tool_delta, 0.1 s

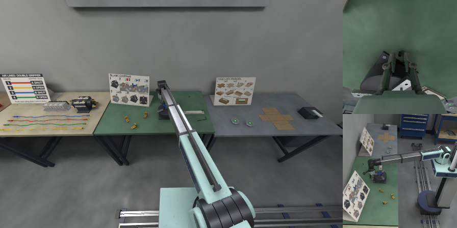R -84 780 873, 0 100 1, 75 0 66, 22. Base. Head -1 47. Camera 821, 0 73 68, 100 0 0

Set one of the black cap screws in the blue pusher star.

R500500509 B500500500 E501500
